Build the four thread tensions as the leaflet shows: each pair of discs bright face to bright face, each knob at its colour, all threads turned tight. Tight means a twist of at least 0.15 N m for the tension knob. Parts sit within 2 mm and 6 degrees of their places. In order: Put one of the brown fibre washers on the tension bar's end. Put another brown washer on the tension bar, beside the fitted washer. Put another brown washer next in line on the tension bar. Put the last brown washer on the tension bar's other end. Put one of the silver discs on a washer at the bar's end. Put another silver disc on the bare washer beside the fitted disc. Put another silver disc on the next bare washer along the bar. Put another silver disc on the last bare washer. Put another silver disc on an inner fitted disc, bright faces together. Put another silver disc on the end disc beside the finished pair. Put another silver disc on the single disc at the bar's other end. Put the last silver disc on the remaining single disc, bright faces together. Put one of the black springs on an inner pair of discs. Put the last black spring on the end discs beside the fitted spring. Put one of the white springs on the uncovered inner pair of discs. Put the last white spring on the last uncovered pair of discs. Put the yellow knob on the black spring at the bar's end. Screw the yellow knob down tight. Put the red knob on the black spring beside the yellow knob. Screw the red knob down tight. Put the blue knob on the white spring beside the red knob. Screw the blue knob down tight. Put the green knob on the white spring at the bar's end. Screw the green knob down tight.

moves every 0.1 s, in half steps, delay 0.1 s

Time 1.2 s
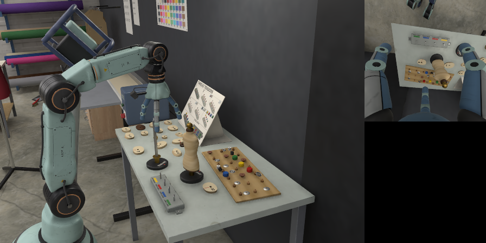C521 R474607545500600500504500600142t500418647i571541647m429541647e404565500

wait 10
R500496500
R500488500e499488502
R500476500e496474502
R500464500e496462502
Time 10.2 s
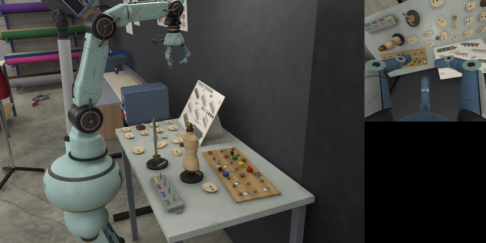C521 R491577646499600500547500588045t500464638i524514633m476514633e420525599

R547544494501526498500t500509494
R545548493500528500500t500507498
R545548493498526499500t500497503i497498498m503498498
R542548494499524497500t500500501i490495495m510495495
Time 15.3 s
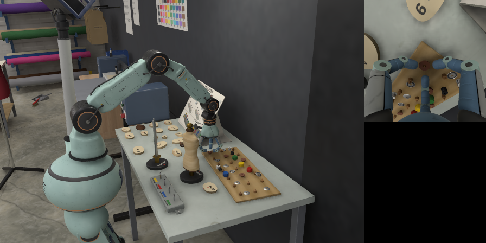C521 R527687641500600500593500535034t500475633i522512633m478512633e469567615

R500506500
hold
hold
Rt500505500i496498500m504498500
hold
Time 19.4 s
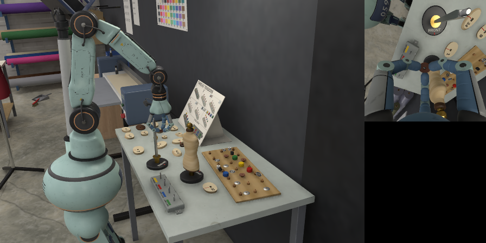C521 R471643593500600501593500536019t500482632i515508632m485508632e407521586

R490570437
R492580440
R494584450
R493582464
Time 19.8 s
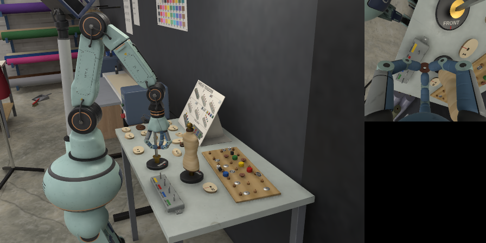C521 R469658582500600501593500535018t500482632i515508632m485508632e421524585

R493570475
R496556486
R497540494
R498528496
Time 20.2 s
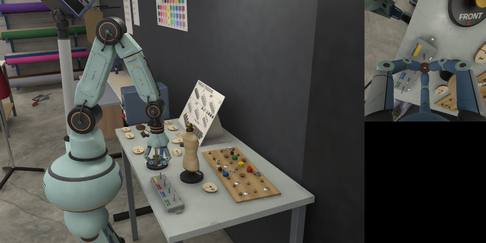C521 R468670578500600500593500535018t500482632i515508632m485508632e434529583

R498516499
R500508500
R502504501
R502504501
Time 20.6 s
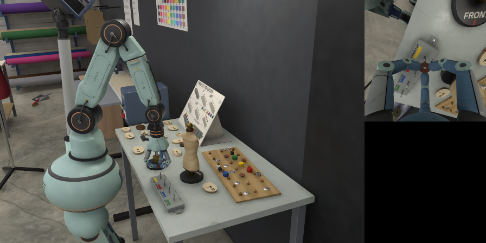C521 R468673578500600500594500535018t500482632i515508632m485508632e437530583

R500502500i495494496m506496496
hold
hold
hold
R502512497
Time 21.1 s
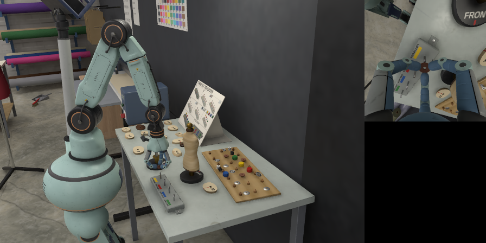C521 R468673578500600500594500535019t500482632i516506632m485507632e437530583

R503522495
R505522496
R501516498
R500510500i494497497
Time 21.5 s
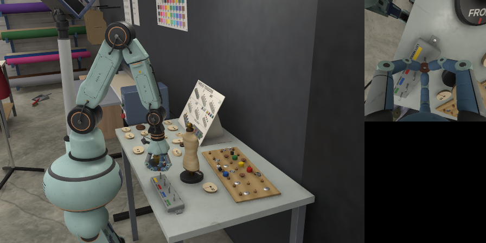C521 R469677577500600500594500535019t500482632i516506632m485507632e442533582

R499506502
hold
R500502500
hold
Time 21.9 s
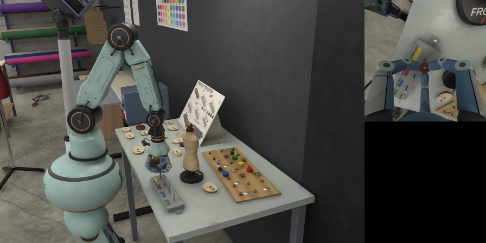C521 R469678577500600500594500535019t500482632i515506632m485507632e443533582

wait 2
R500502500
R500504500
R500506500i493498497m506495496
R500508500
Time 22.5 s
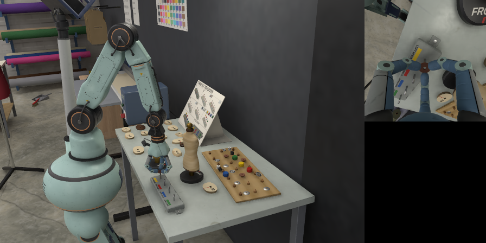C521 R469679577500600500594500535019t500482632i515506632m485507632e444534582

R500508500
R500506500
R500504500
R500504500
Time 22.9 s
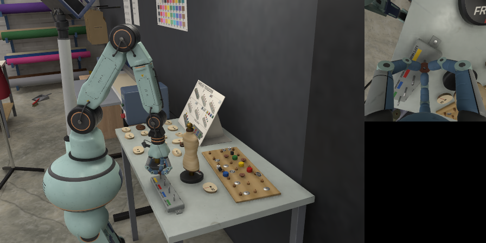C521 R469680577500600500594500535018t500482632i515506633m485507632e445535582

R500504500
hold
hold
hold
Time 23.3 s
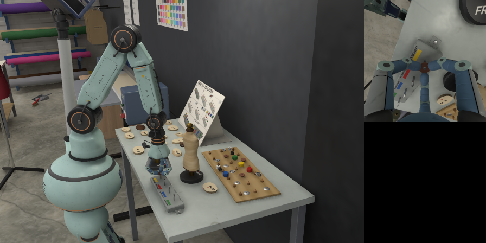C521 R469681577500600500594500535018t500482632i515506633m485507632e446535582

R500504500
R500508500
R500510500
R500510500
Ri493499496m507495495
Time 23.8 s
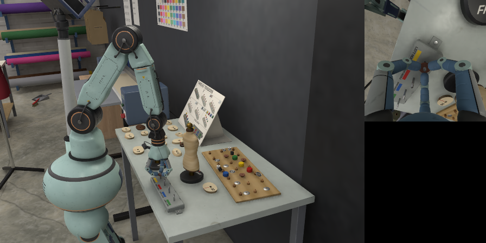C521 R469683577500600500594500535018t500482632i515506633m485507632e448537581

hold
hold
R500508500
R500518500
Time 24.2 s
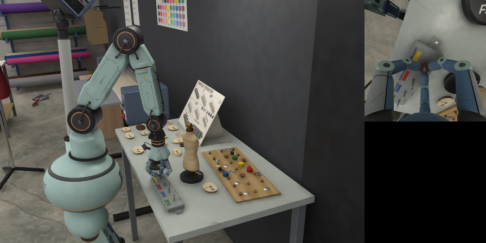C521 R469684577500600500594500535018t500482632i515506633m485507632e449537581

R500520500
R500514500
R500508500
R500504500
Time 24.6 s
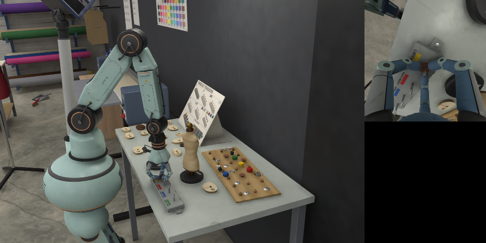C521 R469687577500600500594500535018t500482632i515506633m485507632e452540581

R500502500
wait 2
Rt500504498i494499497m505496496
Rt500501499i498500499m502499499
Rt500499500i501501500m499501500
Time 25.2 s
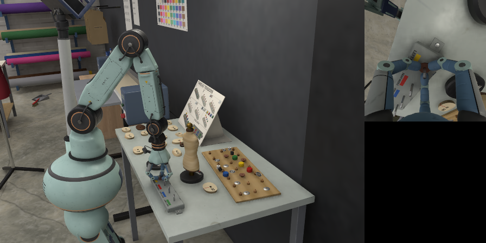C521 R469687577500600500594500535018t500482632i515507633m485507633e452540581

Rt500496500i503501500m497502500
Rt500494500i505502500m495503500
Rt500494500i507504500m494504500
Rt500497500i505504500
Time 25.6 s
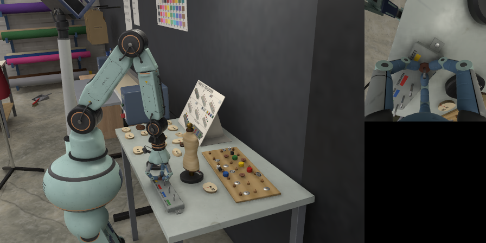C521 R469687577500600500594500535027t500477632i518508633m481509632e452540581

hold
Ri501502500m499501500
Rm500501500
R500498500
R500484500
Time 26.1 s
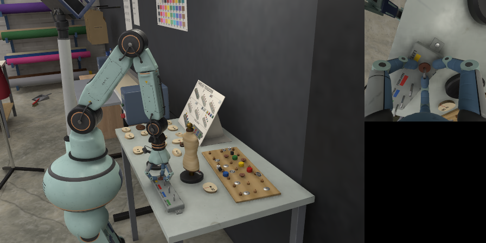C521 R469687577500600500594500535034t500475632i522512633m478512633e452540581

R500470500
R501460498
R503456495
R513458482
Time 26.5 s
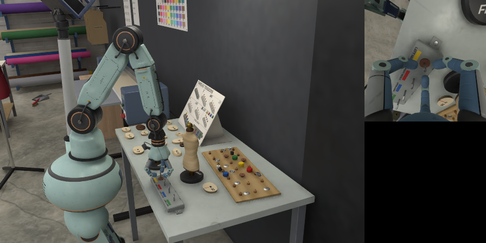C521 R469679577500600500594500535034t500475632i522512633m478512633e444534581

R526462466
R541462443
R554460425
R560464419
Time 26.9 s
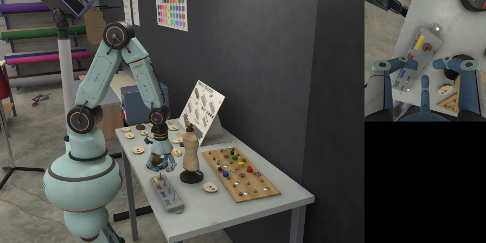C521 R478670566500600500594500535034t500475632i522512633m478512633e439531577

R563470421
R564480431
R566490443
R576496458
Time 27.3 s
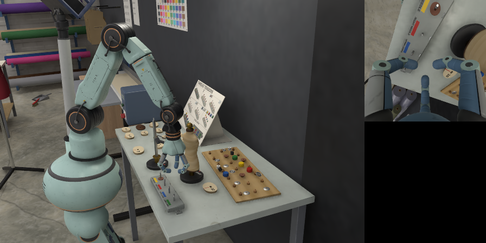C521 R490665552500600500593500536034t500475632i522512633m478512633e443535570

R586500470
R604502483
R617502493
R616502501
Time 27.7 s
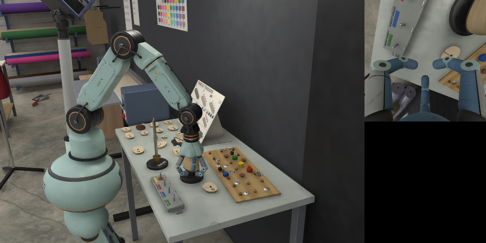C521 R511665547499600500593501536034t500475632i522512633m478512633e455544567

R602500510
R589500525
R580504541
R577512559
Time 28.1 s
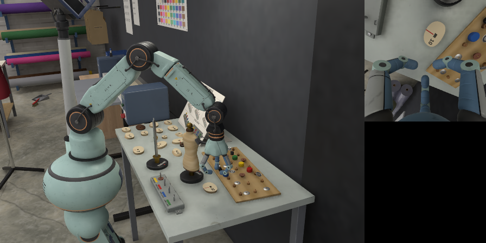C521 R532665551499600500593501535034t500475632i522512633m478512633e465554569

R577518576
R575522584
R570526583
R561528576
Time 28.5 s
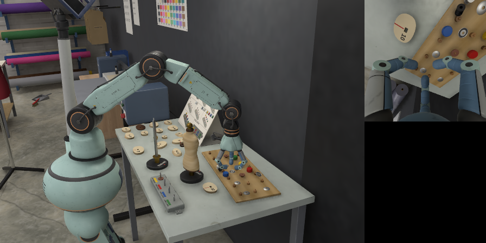C521 R550670569499600500593501536034t500475632i522512633m478512633e475566577

R551528564
R540526548
R526524531
R514522515
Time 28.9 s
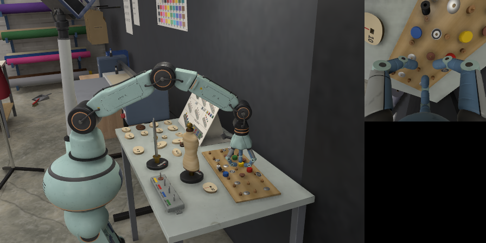C521 R559675580499600500593501536034t500475632i522512633m478512633e480577583

R506518506
R502510501
R500506500
hold
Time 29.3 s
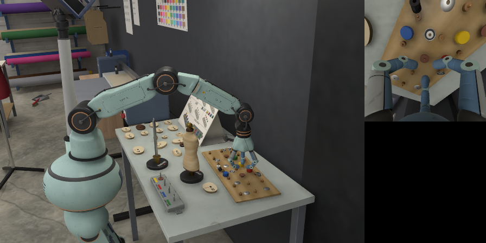C521 R559678581500600500593500536034t500475632i522512633m478512633e481579583

R500502500
hold
hold
R500516500
R501532498
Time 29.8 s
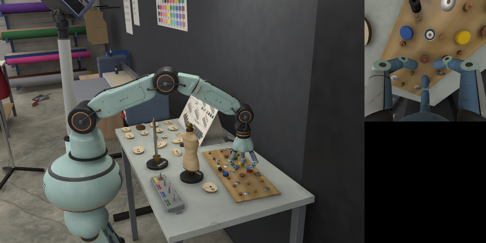C521 R559679581500600500593500536034t500475632i522512633m478512633e482580583

R501538498
R500534500
R500526500
R500516500
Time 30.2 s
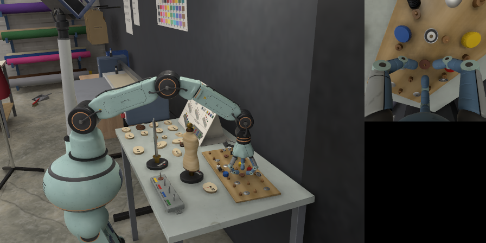C521 R560686581500600500593500536034t500475632i522512633m478512633e483584583

hold
hold
hold
Rt500505500i495498500m504498500
hold
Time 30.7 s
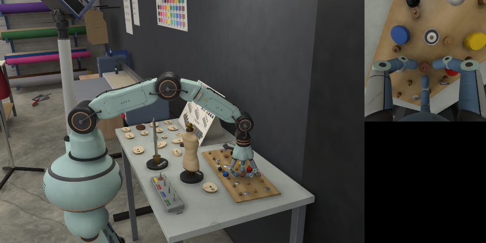C521 R560687581500600500593500536034t500475632i522512633m478512632e483584583

Rm504498500
Rt500503500i496497500m504498500
Rt500503500i496497500m504498500
Rt500503500i496497500m504497500
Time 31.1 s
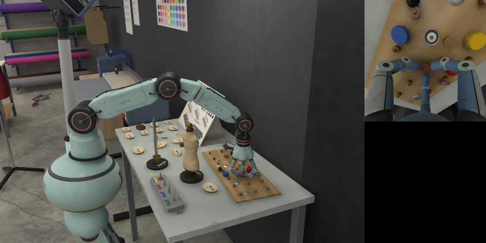C521 R560687581500600500593500536021t500481633i516509633m484509633e483584583

Rt500504500i495498500m504497500
Rt500499500i500500499m502499500
Rt500501498i497498497m503498497
Rt500504496i494497495m506497495
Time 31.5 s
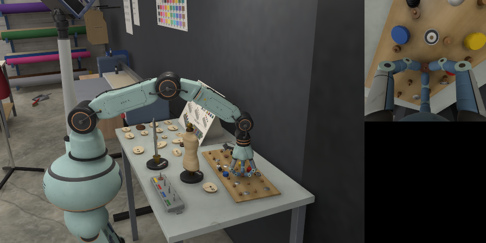C521 R560687581500600500593500536019t500481633i515508633m485508633e483584583

Rt500506497i492496495m507496495
hold
Rt500505497m508497495
Ri493495496
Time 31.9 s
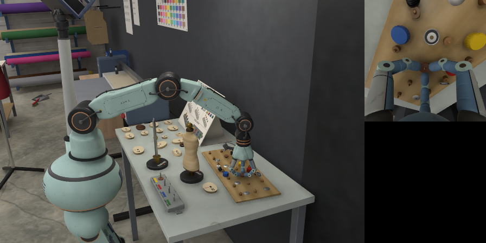C521 R560687581500600500593500536018t500482633i514509632m485508633e483584583

hold
hold
R500492500
R500482500
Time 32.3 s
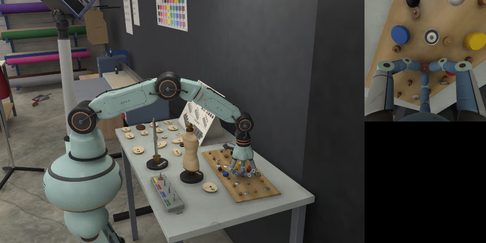C521 R560687581500600500593500536018t500482632i514509633m485508633e483584583

R497470498
R491462492
R479454477i494494495
R465450460
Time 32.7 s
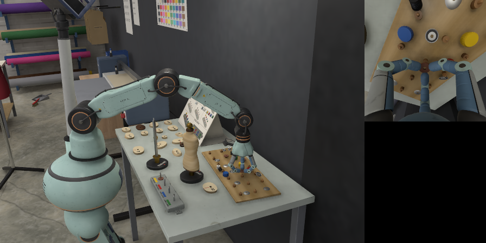C521 R557679579500600500593500536018t500482633i514509633m485508633e480577582

R452450443
R444450429
R438458419
R432466418
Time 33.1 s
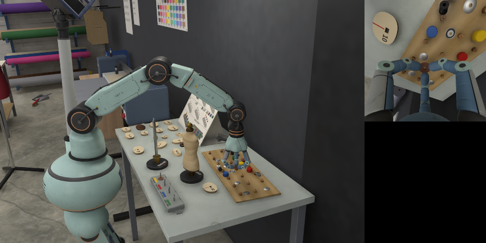C521 R546669564501600500593499536018t500482633i514508633m485508632e472562575

R428476425
R428486436i494494495m509498495
R420494450
R411498466
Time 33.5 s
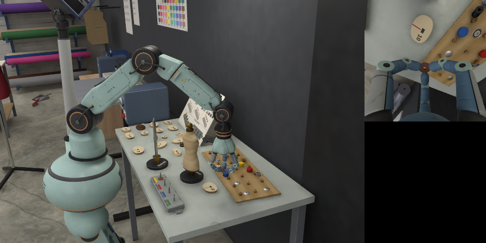C521 R532665551501600500593499536018t500482633i514508633m486508632e463551568

R394498479
R385498492
R386502502
R394506513
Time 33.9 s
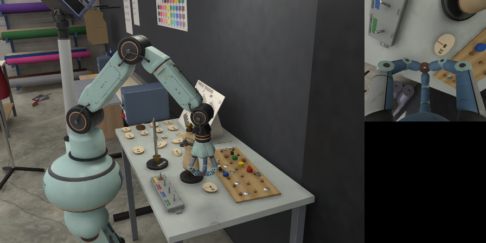C521 R506666547501600500593499535018t500482633i515508633m486508632e451540568

R401514529
R407520542
R414526550
R424528553
